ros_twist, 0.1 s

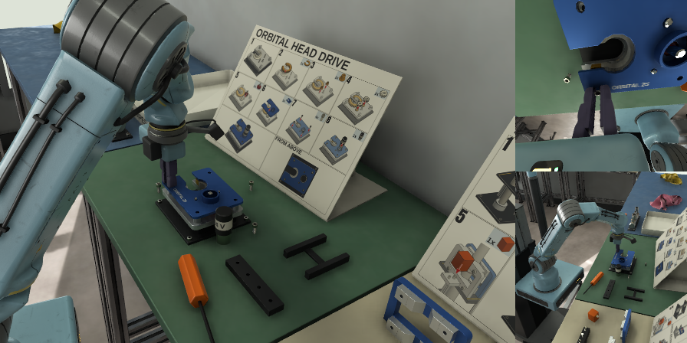R 387 275 67, 0 0 -100, 26 -97 0, 8. Base. Camera 221 -458 542, 37 77 -52, 92 -40 5

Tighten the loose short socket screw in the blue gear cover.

twist: {linear: {x: 0.001, y: 0.004, z: 0.000}, angular: {x: 0.00, y: 0.00, z: -1.00}}
gripper: {position: 0.000}
cmd_vel: {linear: {x: 0.000, y: 0.000}, angular: {z: 0.00}}
